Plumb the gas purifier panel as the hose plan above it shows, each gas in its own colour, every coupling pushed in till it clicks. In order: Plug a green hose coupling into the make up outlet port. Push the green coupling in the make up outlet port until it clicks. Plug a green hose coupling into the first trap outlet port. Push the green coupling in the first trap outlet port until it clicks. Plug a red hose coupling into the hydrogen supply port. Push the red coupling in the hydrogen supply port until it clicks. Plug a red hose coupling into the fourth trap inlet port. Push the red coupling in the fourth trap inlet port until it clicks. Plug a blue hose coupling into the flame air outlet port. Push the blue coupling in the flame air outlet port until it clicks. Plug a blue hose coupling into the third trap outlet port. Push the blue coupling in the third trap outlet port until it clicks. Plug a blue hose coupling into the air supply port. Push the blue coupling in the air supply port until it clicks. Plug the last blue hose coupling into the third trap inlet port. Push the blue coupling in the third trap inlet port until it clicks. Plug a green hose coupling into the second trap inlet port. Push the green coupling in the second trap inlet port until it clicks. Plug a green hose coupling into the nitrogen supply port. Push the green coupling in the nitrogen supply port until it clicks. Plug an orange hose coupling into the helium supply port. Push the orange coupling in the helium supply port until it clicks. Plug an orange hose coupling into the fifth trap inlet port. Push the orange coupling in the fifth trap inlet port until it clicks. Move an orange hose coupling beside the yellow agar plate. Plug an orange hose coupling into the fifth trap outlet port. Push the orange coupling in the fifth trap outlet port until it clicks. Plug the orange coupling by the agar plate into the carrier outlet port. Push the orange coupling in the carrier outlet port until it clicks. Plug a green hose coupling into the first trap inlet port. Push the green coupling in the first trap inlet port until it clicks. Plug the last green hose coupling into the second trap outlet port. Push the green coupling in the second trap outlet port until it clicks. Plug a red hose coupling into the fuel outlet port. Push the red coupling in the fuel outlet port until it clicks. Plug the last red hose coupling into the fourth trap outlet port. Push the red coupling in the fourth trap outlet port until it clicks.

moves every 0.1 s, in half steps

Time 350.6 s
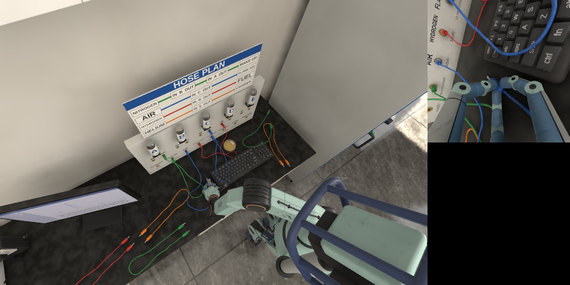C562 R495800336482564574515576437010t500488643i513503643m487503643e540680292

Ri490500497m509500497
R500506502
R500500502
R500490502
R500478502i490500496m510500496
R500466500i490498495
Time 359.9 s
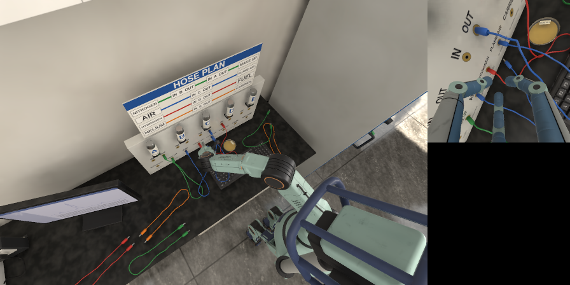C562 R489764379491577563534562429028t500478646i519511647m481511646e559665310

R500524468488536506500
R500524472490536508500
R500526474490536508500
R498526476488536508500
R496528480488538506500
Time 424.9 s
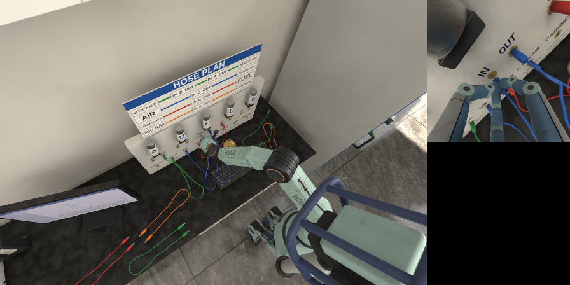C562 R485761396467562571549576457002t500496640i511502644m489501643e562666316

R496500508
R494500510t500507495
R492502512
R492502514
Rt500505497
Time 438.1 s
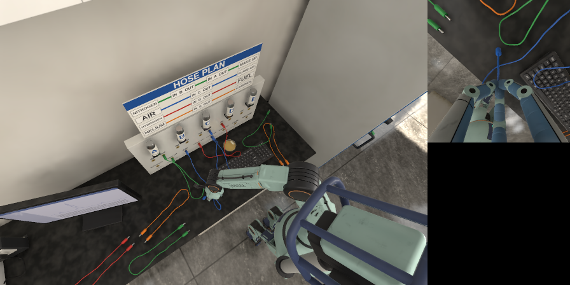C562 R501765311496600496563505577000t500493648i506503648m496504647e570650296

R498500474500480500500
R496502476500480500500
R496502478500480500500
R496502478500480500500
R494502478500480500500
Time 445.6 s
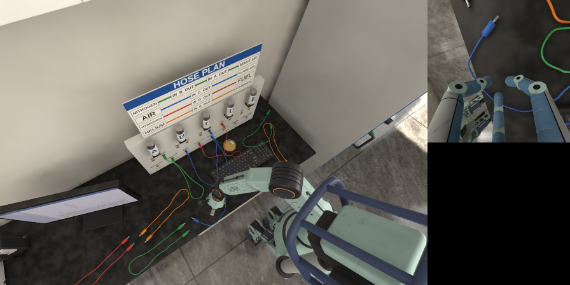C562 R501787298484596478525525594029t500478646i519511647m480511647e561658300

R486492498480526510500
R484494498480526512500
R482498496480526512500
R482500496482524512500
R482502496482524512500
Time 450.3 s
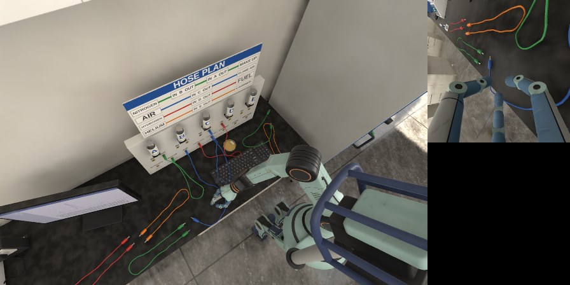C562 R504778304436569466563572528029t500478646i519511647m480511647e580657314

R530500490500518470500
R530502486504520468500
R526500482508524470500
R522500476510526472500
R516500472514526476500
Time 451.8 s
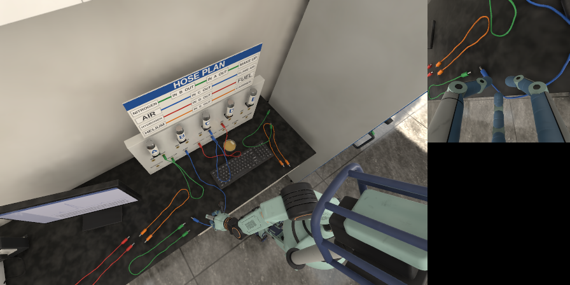C562 R497785284443577528576563482028t500478646i519511647m480511647e568659281

R454518482498520530500
R462522486496516528500
R474526492496510520500
R486526498498506510500
R494518502
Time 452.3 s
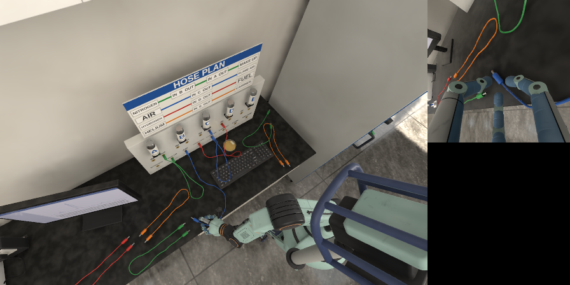C562 R488790281433566534559575472028t500478646i519511647m480511647e559669276

R498510502500502502500
hold
R500502500
hold
hold
hold
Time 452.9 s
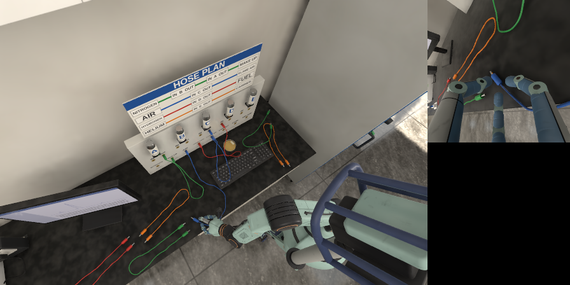C562 R487792281432565535558576471028t500478646i519511647m480511647e558671275

R482506502
R464514502
R458518502
R462518502
R478518502
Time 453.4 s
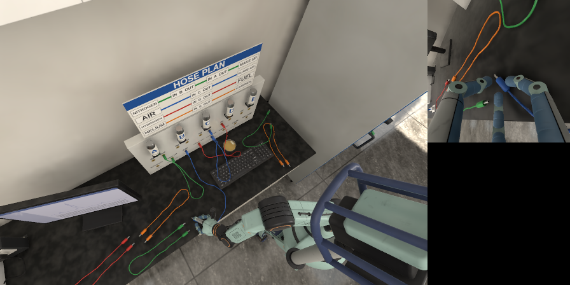C562 R478796282432565535558576471028t500478646i519511647m480511647e555676276

R492520500
R500518500
R500514500t500501500i499499500m501499500
R500510500t500504499i495498498m505498498
R500510500t500507497i491496496m510497496
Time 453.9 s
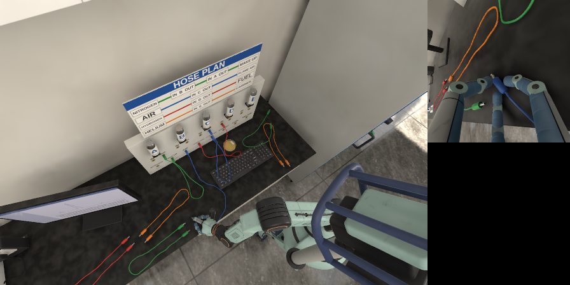C562 R478799282432565535558576471022t500480646i517507645m483507645e553679275

R498510500t500510496i487495494m513495494
R500508500t500508496i489496495m511496495
R500506500t500505498
R500506502m509499497
R500506502
R500508500
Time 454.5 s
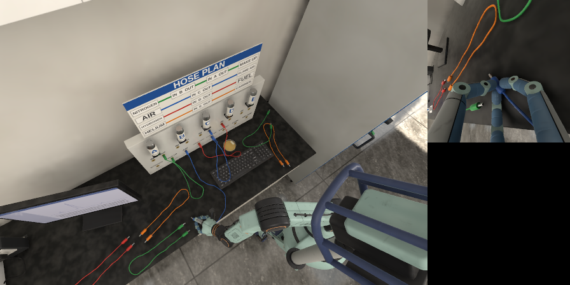C562 R478800282432565535558576471010t500487643i513503643m487503643e552680275

R500508500500500498500i491500497
R500506502m509501497
R500500502t500503499i491501497
R500490502
R500478502
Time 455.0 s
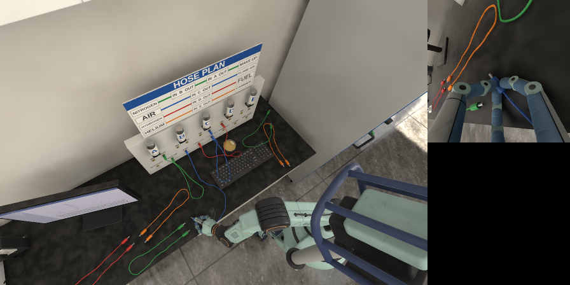C562 R478799282432565534558576471010t500488643i513504644m487504644e553680275

R500466500t500501500i490499496m510499496
R500460498
R500462500
R498474500
R498488500
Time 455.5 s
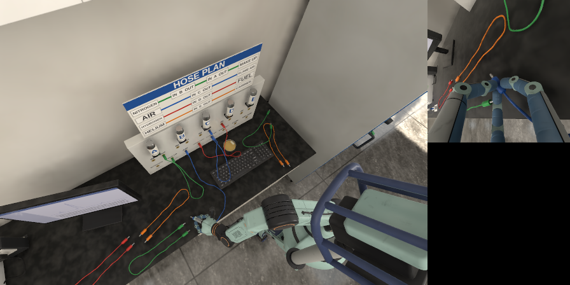C562 R478791282432565534558576471009t500489643i513504644m487504644e557673276

hold
hold
Rm510499495
hold
R500496500i488498494m512498494
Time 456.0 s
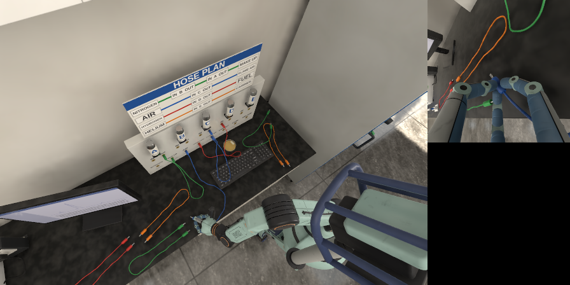C562 R478790282432565535558576471009t500489643i513504644m487504644e557672276

R502478506500502500500t500502499i487497494
R504456516502506500500m513497494
R508440542504512498500
R512436564506516498500
R516442582506516498500i487497493
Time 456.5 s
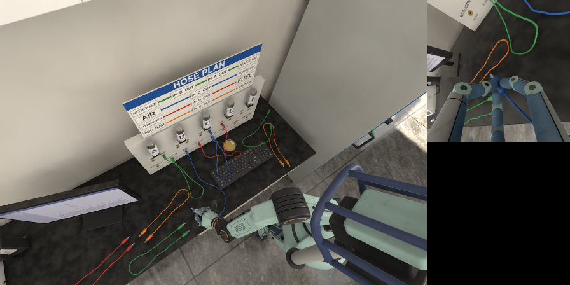C562 R480776293437565543556576468009t500489643i513504644m487504644e563664280

R516452590506516496500m513498493
R516462592506516496500
R516466596506514498500i487498493
R518472598506514498500t500501500
R518474598506514498500
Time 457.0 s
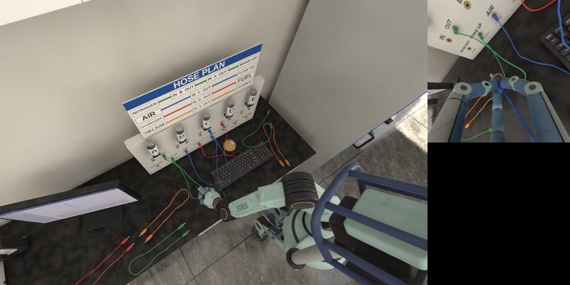C562 R485767319445564554554576464009t500489643i513504643m487504643e571657291

R516478598504512498500
R514480600504512496500
R514482600506512496500
R514482600504512498500
R512484600504512498500m514498493
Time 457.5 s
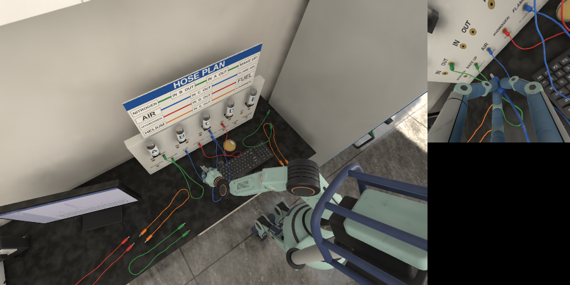C562 R489762345452563561552576461009t500489643i513504643m487504643e575656301

R510486602504512496500i486498493
R508492600504514496500
R506494602506514496500
R502496602506514496500
R498498600504514496500
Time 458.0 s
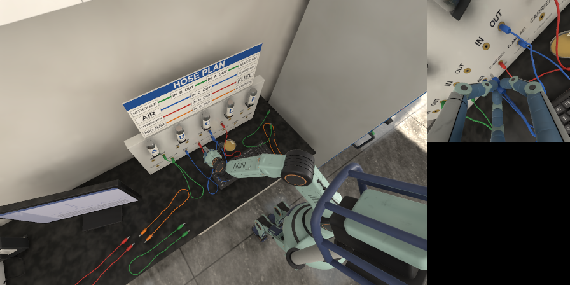C562 R491759376464562569549576457009t500489643i513504643m487504643e574660311

R490504588504512496500m514499493
R486508572504510498500
R486508550
R490506528502502500500
R494504514i486499493
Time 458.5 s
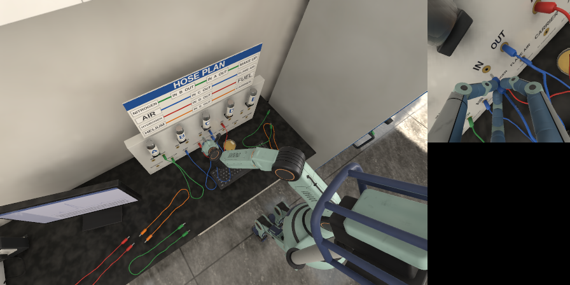C562 R489761391469562572548576456009t500490643i513504643m487504643e570668318

R496502506
R498500502
hold
Rt500499500
hold
hold
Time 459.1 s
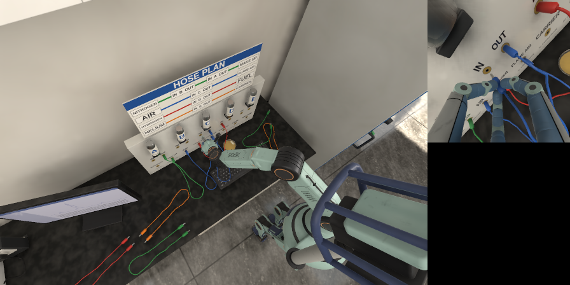C562 R488761391469561573548576456009t500489643i512505644m487505643e570669319

R494500506t500503499i483496491m517497491
R490498512500498500500m518497490
R492500512i482496490
R494500510
R494500506
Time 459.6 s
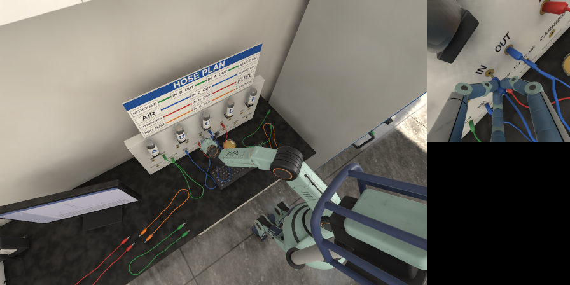C562 R487761394468562572548576456008t500490643i512505643m488505643e569670320

R496500506
R496500506
Rm518497490
hold
hold
R498498502
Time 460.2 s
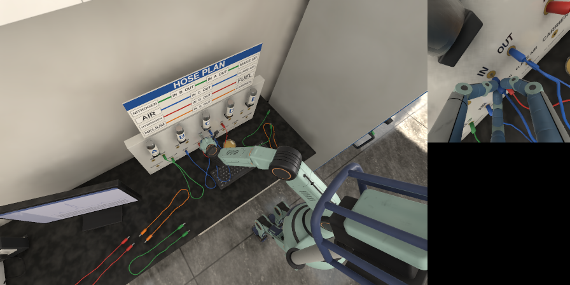C562 R486761395468561572548576457008t500490643i512505643m488505643e569671320

R498500504i481496490
R496502508m519497490
R494502510
R494502512t500501499
R494502512
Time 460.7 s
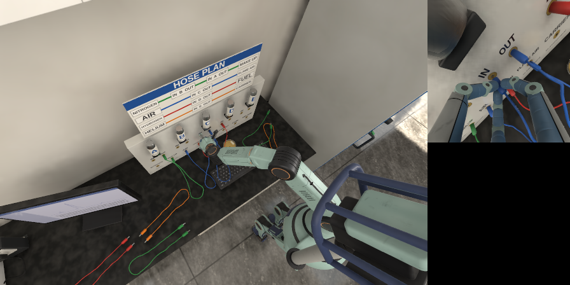C562 R485761396468562572548576456008t500491642i512505644m488505643e568672321

R494502512
hold
Ri482496490
hold
Rt500500501
Ri481496490
Ri486495492m514496492
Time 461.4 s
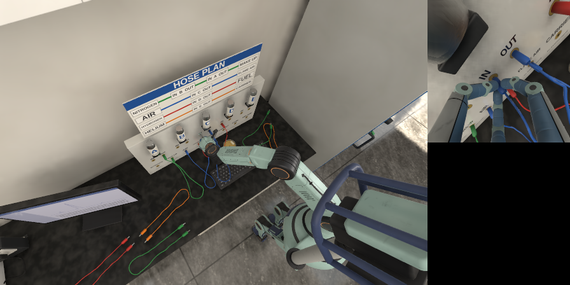C562 R484761397468562572548576456008t500491643i512506643m488505643e568673321

R500502502t500500499i495499498m505499498
R500502500t500499499i501501500m499500500
R502502498m500501500
R506500494
R512498480
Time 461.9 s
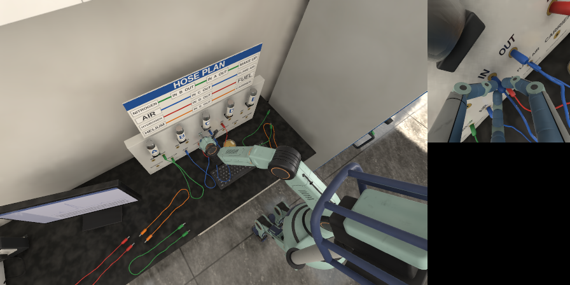C562 R485761396468561572548576456011t500490642i514506644m486506644e568672321

R518496468
R512494476t500498501i499500500
R504498490t500495503i501501502m498502502
Rt500493504i503502502m497503502
Rt500497504i500501503m500501503
